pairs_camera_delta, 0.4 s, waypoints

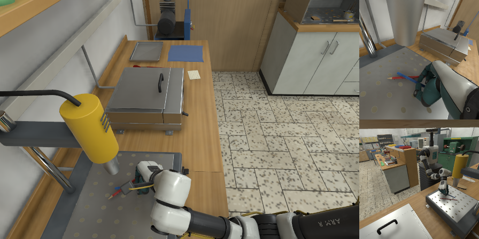R -137 214 632, -42 68 60, -27 -72 63, 0, tips 18 37 107, 19 54 108, 6 45 63, -11 43 56, -22 42 51. Camera 718, -2 -69 -72

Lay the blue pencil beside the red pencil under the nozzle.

position x=-21 y=+39 z=-14 rotation rx=-2.8 ry=-4.7 rz=-8.1 grip=+1 thumb thumb_x=+1 thumb_y=+4 thumb_z=-2 index index_x=+1 index_y=-3 index_z=-2 ring ring_x=+0 ring_y=+0 ring_z=+0 little little_x=+1 little_y=+0 little_z=+1
